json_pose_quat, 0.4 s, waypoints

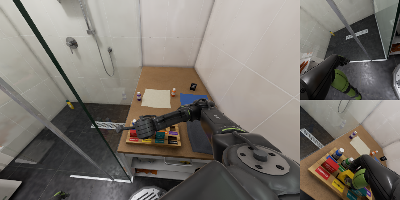R 381 -153 913, -1 -6 -100, 91 -42 2, 16, tips 15 30 124, 21 62 125, 4 60 125, -12 58 122, -28 58 109. L 281 321 724, -17 0 -98, -98 0 17, 96, tips 15 12 123, 21 -106 124, 4 -106 125, -13 -107 122, -28 -104 102. Base. Head -27 42. Camera 96 -37 1422, 66 -34 -67, -45 -89 0
{"right": {"position": [0.381, -0.153, 0.913], "rotation": [0.023, 0.842, 0.538, -0.021], "gripper": 0.016, "thumb": [0.015, 0.030, 0.124], "index": [0.021, 0.062, 0.125], "middle": [0.004, 0.060, 0.125], "ring": [-0.012, 0.058, 0.122], "little": [-0.028, 0.058, 0.109]}, "left": {"position": [0.281, 0.321, 0.724], "rotation": [0.060, 0.704, -0.705, -0.063], "gripper": 0.096, "thumb": [0.015, 0.012, 0.123], "index": [0.021, -0.106, 0.124], "middle": [0.004, -0.106, 0.125], "ring": [-0.013, -0.107, 0.122], "little": [-0.028, -0.104, 0.102]}, "base": [0.000, 0.000, 0.000], "head": [-0.471, 0.732]}

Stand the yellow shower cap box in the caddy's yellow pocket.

{"right": {"position": [0.381, -0.153, 0.911], "rotation": [0.024, 0.843, 0.538, -0.021], "gripper": 0.000, "thumb": [0.015, 0.040, 0.122], "index": [0.021, 0.056, 0.124], "middle": [0.004, 0.058, 0.124], "ring": [-0.013, 0.056, 0.122]}, "base": [-0.001, 0.000, 0.000], "head": [-0.474, 0.730]}
